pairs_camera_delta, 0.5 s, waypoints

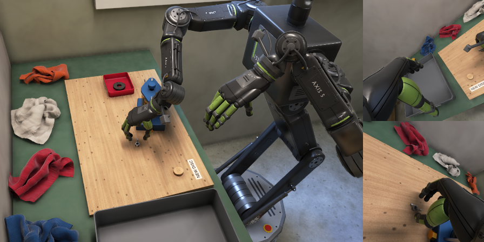R -155 55 1207, -11 73 67, -99 -7 -8, 36, tips 15 21 125, 24 73 126, 6 73 125, -10 40 66, -22 39 60. L 119 -12 856, -9 74 67, 94 -17 31, 96, tips 15 12 123, 21 -106 124, 4 -106 125, -13 -107 122, -28 -104 102. Base. Camera 926, 9 -74 -67

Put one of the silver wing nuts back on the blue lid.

R: position x=-2 y=+7 z=+5 rotation rx=-0.5 ry=+0.4 rz=+0.2 grip=-8 thumb thumb_x=+1 thumb_y=+8 thumb_z=-1 index index_x=-1 index_y=-4 index_z=-1 middle middle_x=+0 middle_y=-3 middle_z=-1 ring ring_x=+0 ring_y=+0 ring_z=+0 little little_x=+1 little_y=+0 little_z=-1 | L: rotation rx=-0.1 ry=+0.0 rz=+0.0 | base forward=+0 left=+0 turn_left=+0.0
